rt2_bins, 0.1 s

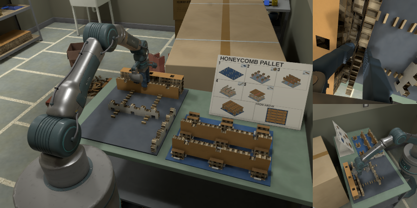R 748 -94 74, 11 -2 -99, -98 13 -12, 29. Base. Camera -500 -481 872, 79 20 -58, 22 -98 -5

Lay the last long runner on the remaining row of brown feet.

0 128 128 128 128 128 128 173 128 128 128
